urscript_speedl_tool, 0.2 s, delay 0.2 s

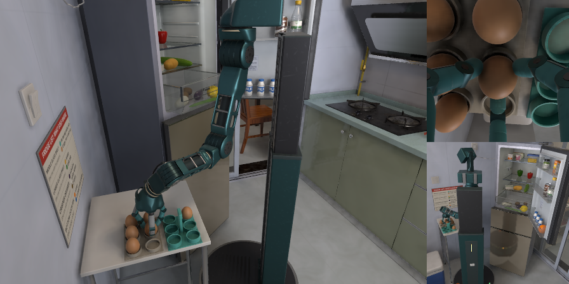R -233 668 739, -9 100 2, 97 9 -21, 37, tips 0 -26 153, 23 13 152, -24 14 152. Base. Camera 1529, -1 42 91, 100 2 0

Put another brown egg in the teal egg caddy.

speedl(in_tool([0.068, 0.037, -0.093, 0.00, -0.01, -0.09]), a=5)
rq_move(218)
set_thumb([0.000, 0.000, 0.000])
set_index([0.000, 0.000, 0.000])
set_middle([0.005, -0.003, -0.002])
set_base([0.000, 0.000, 0.00])
